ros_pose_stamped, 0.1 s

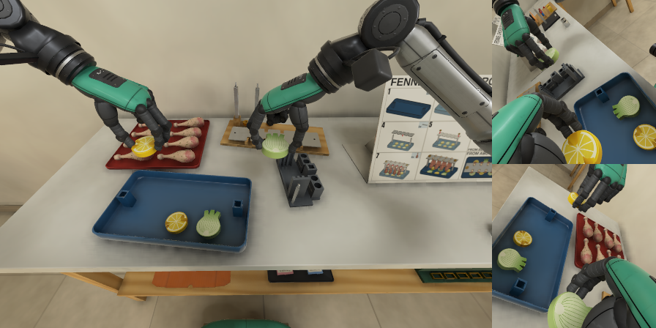R 449 -58 203, -1 0 -100, 29 96 0, 50, tips 15 13 124, 24 77 125, 6 79 126, -10 43 56, -22 41 51. L 450 204 207, 0 -1 -100, 0 100 -1, 43, tips 15 -16 125, 24 -74 125, 6 -73 125, -10 -41 65, -22 -39 59. Base. Head 0 34. Camera 167 0 427, 71 0 -71, 0 -100 0
right_pose: {position: {x: 0.4488, y: -0.0581, z: 0.2034}, orientation: {x: -0.147, y: -0.989, z: -0.001, w: 0.003}}
right_gripper: {position: 0.0503}
right_thumb: {thumb_x: 0.0149, thumb_y: 0.0126, thumb_z: 0.1242}
right_index: {index_x: 0.0236, index_y: 0.0773, index_z: 0.1252}
right_middle: {middle_x: 0.0064, middle_y: 0.0786, middle_z: 0.1257}
right_ring: {ring_x: -0.0099, ring_y: 0.0429, ring_z: 0.0556}
right_little: {little_x: -0.0217, little_y: 0.0414, little_z: 0.0510}
left_pose: {position: {x: 0.4497, y: 0.2036, z: 0.2074}, orientation: {x: 0.000, y: 1.000, z: -0.006, w: 0.001}}
left_gripper: {position: 0.0425}
left_thumb: {thumb_x: 0.0150, thumb_y: -0.0159, thumb_z: 0.1247}
left_index: {index_x: 0.0236, index_y: -0.0738, index_z: 0.1255}
left_middle: {middle_x: 0.0062, middle_y: -0.0731, middle_z: 0.1252}
left_ring: {ring_x: -0.0099, ring_y: -0.0407, ring_z: 0.0648}
left_little: {little_x: -0.0216, little_y: -0.0395, little_z: 0.0588}
base: {forward: 0.0000, left: 0.0000, turn_left: 0.000}
head: {pan: 0.002, tilt: 0.601}

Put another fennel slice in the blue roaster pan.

right_pose: {position: {x: 0.4486, y: -0.0579, z: 0.2036}, orientation: {x: -0.147, y: -0.989, z: -0.001, w: 0.003}}
right_gripper: {position: 0.0355}
right_thumb: {thumb_x: 0.0149, thumb_y: 0.0245, thumb_z: 0.1227}
right_index: {index_x: 0.0233, index_y: 0.0720, index_z: 0.1246}
right_middle: {middle_x: 0.0057, middle_y: 0.0723, middle_z: 0.1243}
right_ring: {ring_x: -0.0101, ring_y: 0.0423, ring_z: 0.0560}
right_little: {little_x: -0.0213, little_y: 0.0414, little_z: 0.0511}
left_pose: {position: {x: 0.4510, y: 0.2067, z: 0.1981}, orientation: {x: 0.000, y: 1.000, z: -0.006, w: 0.001}}
left_gripper: {position: 0.0391}
left_thumb: {thumb_x: 0.0151, thumb_y: -0.0187, thumb_z: 0.1244}
left_index: {index_x: 0.0234, index_y: -0.0722, index_z: 0.1253}
left_middle: {middle_x: 0.0061, middle_y: -0.0715, middle_z: 0.1246}
left_little: {little_x: -0.0214, little_y: -0.0395, little_z: 0.0590}
base: {forward: 0.0001, left: 0.0003, turn_left: 0.000}
head: {pan: -0.001, tilt: 0.601}
